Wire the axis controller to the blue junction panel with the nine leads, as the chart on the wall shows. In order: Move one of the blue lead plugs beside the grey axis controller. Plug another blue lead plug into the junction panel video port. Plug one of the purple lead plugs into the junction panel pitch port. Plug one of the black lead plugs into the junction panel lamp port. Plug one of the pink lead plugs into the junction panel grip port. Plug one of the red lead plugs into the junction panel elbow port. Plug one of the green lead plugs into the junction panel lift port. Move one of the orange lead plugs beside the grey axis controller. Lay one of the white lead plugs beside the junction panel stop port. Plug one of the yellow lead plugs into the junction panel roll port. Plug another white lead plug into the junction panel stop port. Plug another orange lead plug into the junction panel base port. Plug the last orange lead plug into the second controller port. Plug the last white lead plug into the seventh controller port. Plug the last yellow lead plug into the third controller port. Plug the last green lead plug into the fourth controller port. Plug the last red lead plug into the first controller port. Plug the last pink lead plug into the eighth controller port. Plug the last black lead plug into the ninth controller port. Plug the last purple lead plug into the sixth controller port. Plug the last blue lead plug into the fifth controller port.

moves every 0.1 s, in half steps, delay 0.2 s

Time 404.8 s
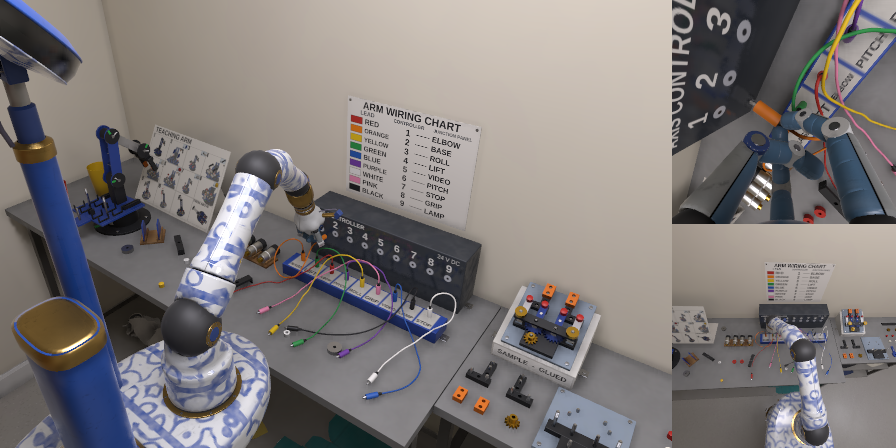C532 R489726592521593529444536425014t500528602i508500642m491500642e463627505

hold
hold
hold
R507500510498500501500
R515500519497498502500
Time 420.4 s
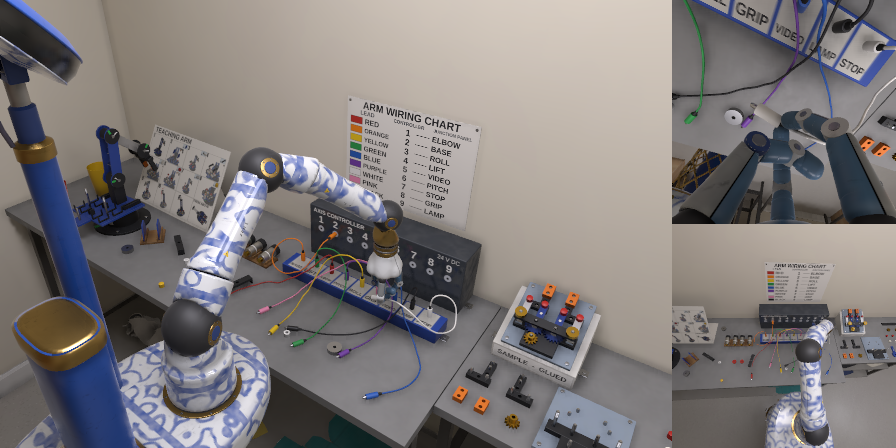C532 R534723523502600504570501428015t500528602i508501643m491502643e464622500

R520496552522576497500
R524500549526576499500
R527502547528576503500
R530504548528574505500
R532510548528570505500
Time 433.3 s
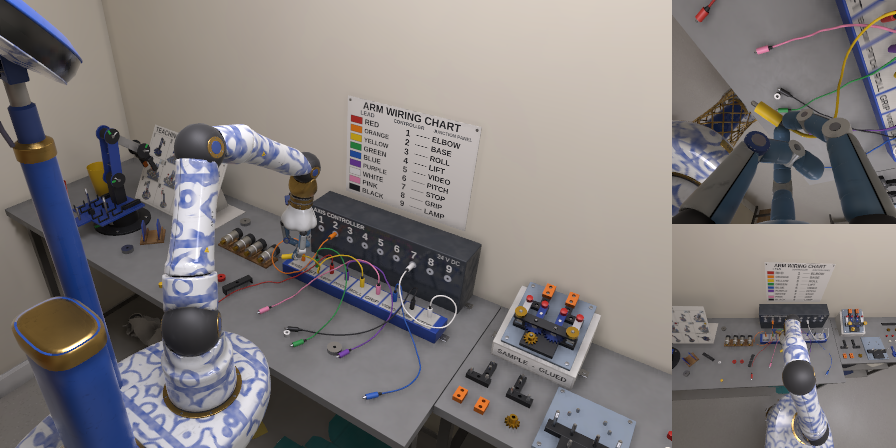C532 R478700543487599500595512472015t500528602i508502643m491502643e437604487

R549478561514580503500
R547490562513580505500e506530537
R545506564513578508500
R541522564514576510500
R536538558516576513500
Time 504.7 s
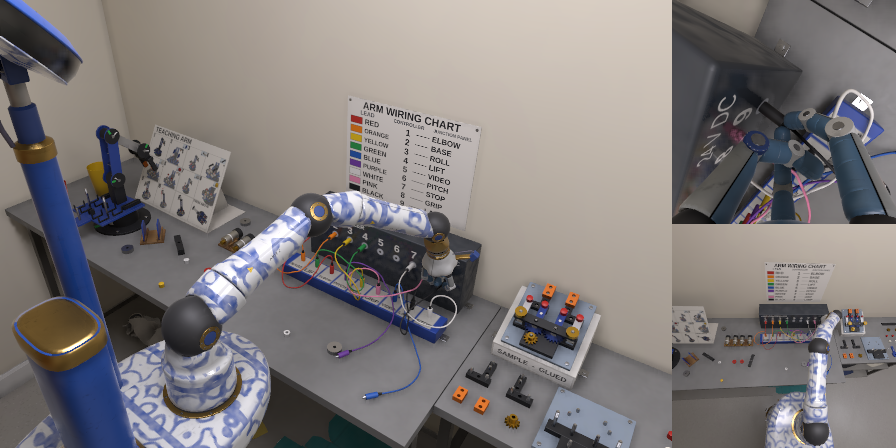C532 R577729546523592532447539425018t500528602i511504642m490504642e489649500

Rt500500499i498500504m503500504
Ri494499503m506498503
Rt500500501i496499502m504499502
Ri497500501
Ri499500501
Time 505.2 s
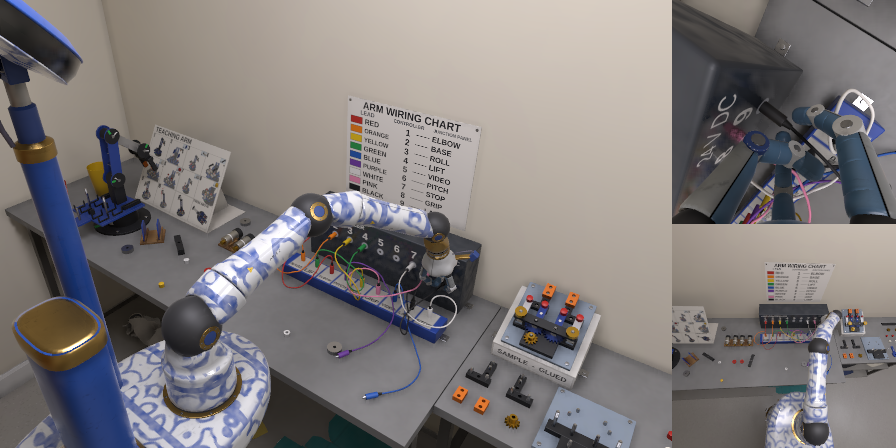C532 R577729546523592532447539425025t500528601i515508646m485508646e489649500

hold
hold
R489474483500498500500
R476452468497494499500
R458452459492478498500
R445466458482460498500e463444496
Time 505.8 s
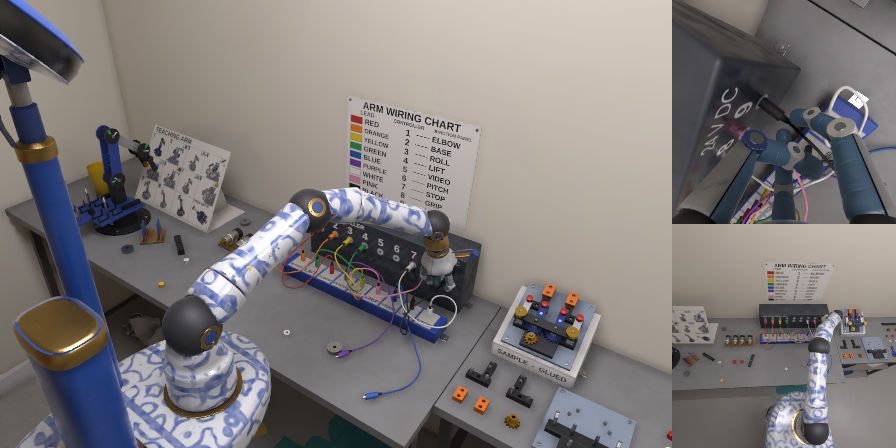C532 R574724543522592532449539423024t500528602i514508647m486508647e486642499

R443480461476442497500e468460500
R444492468473432496500e479472497
R446500469473428499500
R446504469475426502500
R446506469479426505500
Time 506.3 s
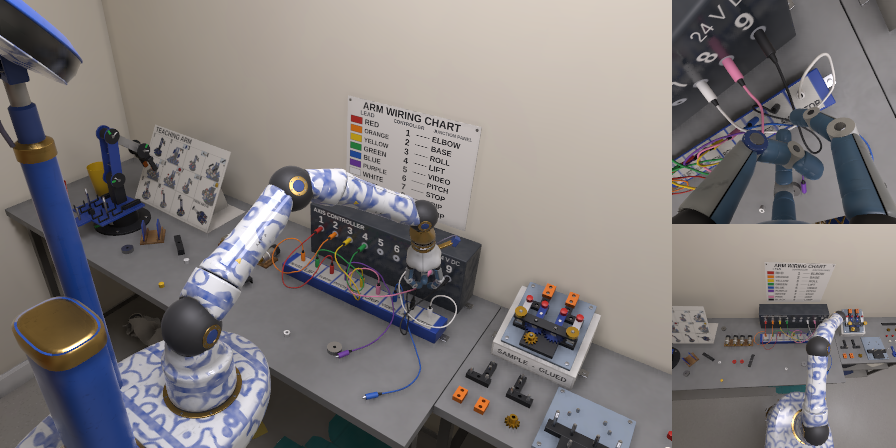C532 R559719532512597522499522402024t500528602i514508647m486508647e478630498

R445508472480426506500
R447512471481424508500
R447516471484424508500
R447518471488424511500
R448518472490424514500
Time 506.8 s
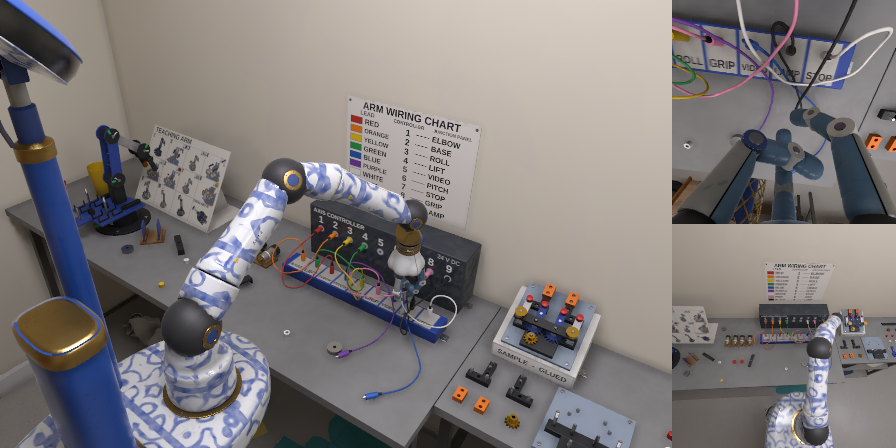C532 R544722524498600508564508423024t500528602i514508647m486508647e476625495

R449522471491426516500
R452524472492426517500
R452526472496426519500e506506501
R452528475497428521500e508508502
R453530476500428524500e513508498
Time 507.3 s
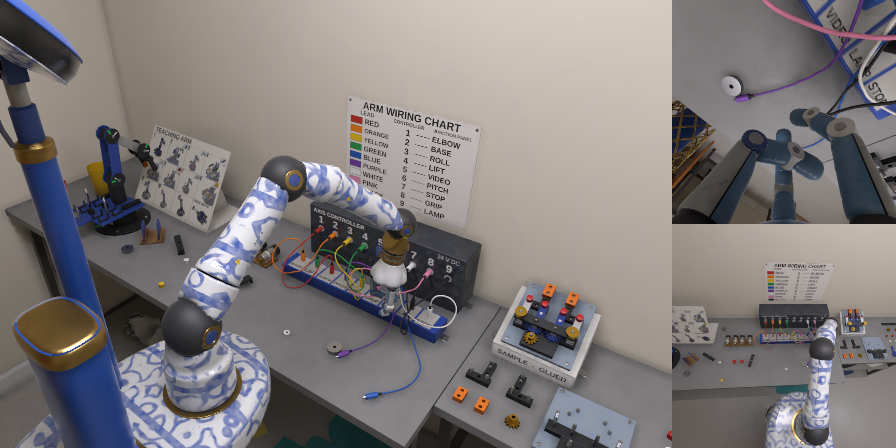C532 R529729515483598494597516484024t500528602i514508647m486508647e476624493

R456534474502430525500
R458548477504434524500
R463562481504444524500
R478564488503466515500
R493556493502486506500
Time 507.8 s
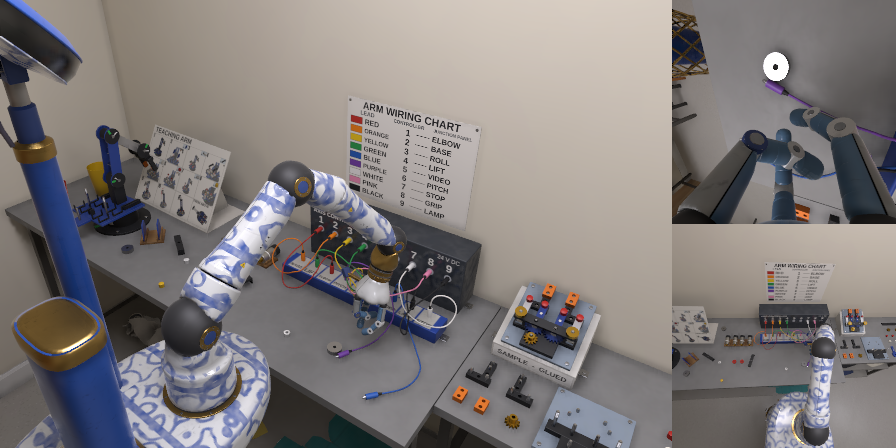C532 R518739509471594482585534541024t500528602i514508647m486508647e480626493

R496532498
hold
R500500500
hold
R500502500
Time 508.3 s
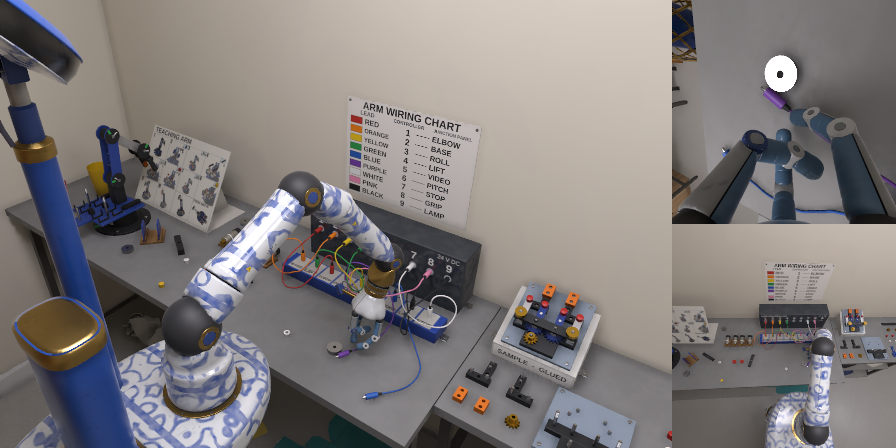C532 R515749508469593480578537550024t500528602i514508647m486508647e484633495

R487514499500506500500
R474530498500510500500
R479536497
R489532498
R497518499
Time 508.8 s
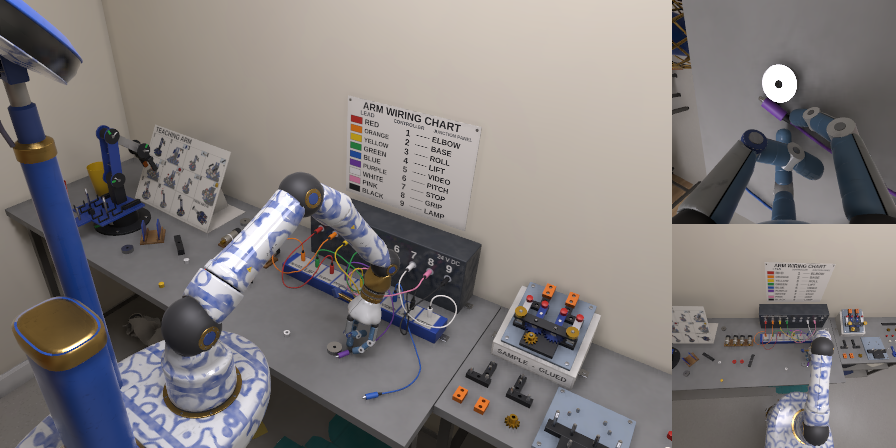C532 R512754508468593481580538547024t500528602i514508647m486508647e484635496

Ri502503502m500503502
Ri503507504m499507503
R496510498i505511505m498511505
Rt500500499i491501500m511501499
Ri480492488m520492488
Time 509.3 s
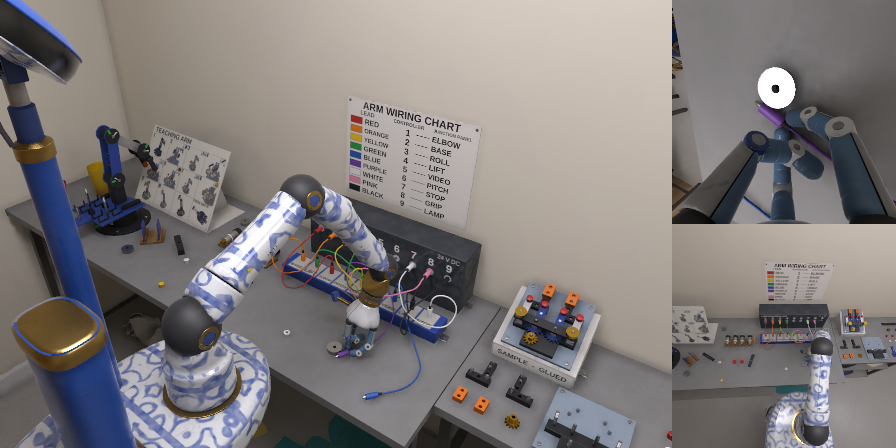C532 R512755508468593481580537547020t500528602i512505645m488505646e485635496

Ri481492487
Ri485496490m514496490
Ri487501493m513501493
Rt500500501
hold
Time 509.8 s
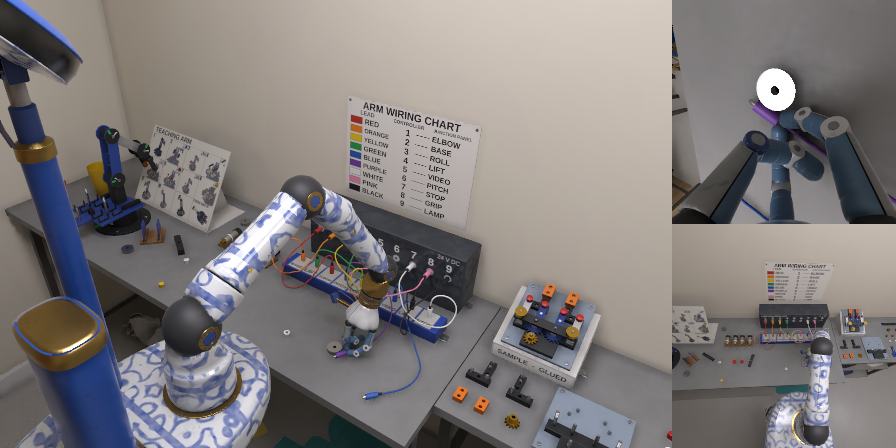C532 R511756508468593481580537547014t500528601i508500642m492499642e485636497

hold
hold
hold
hold
R500482500
R500464500
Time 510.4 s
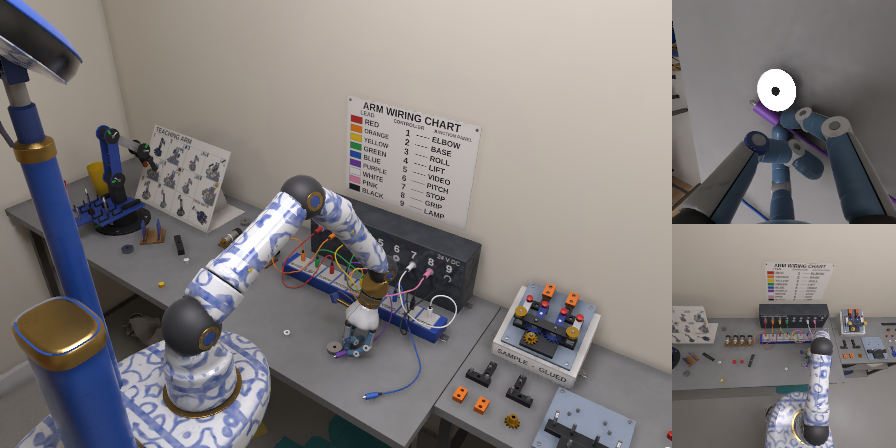C532 R511756507468593481580537547014t500528602i509500642m492500642e485636497

R500458500
R500464500
R500478500
hold
hold
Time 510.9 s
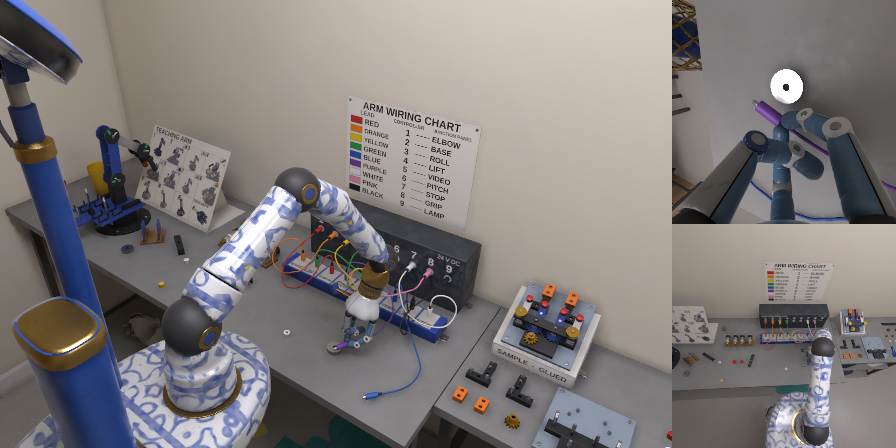C532 R511748507468593481580537547014t500528602i509501643m492501643e482630494

hold
R500468500500502500500
R499432503499506498500
R497408509498522494500
R494398516497542488500
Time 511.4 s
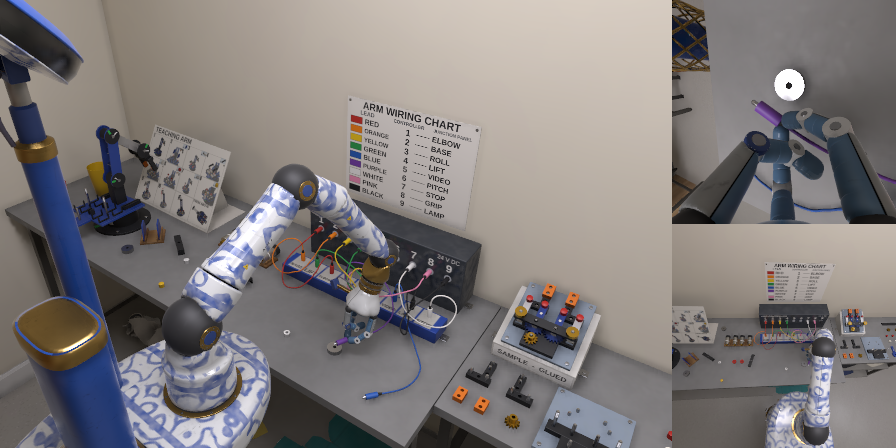C532 R511740508468593482581537545014t500528602i509501643m492501643e479625493

R494400523496560486500
R495410528497572485500
R498420533497574488500
R500424539498572489500
R505432543499570491500
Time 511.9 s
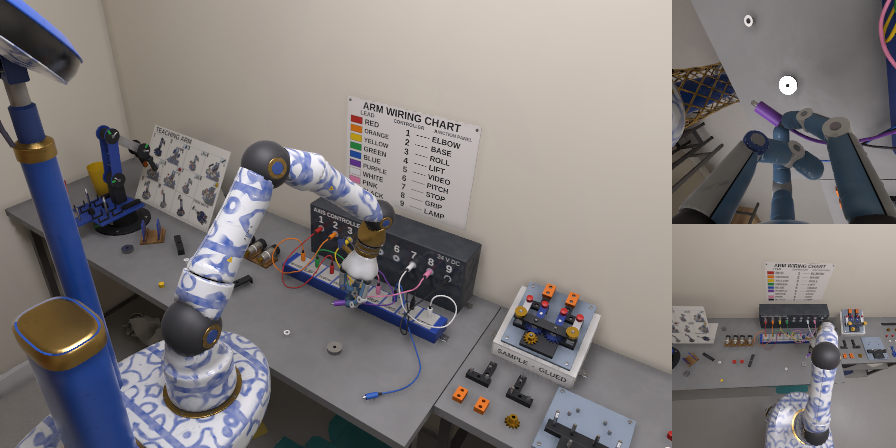C532 R510714515474596496596526492014t500528602i509501643m492501643e466610485

R509438545501568494500e472488497
R513446552502566496500
R519452560503566498500
R524462564506568501500
R529472568507570503500
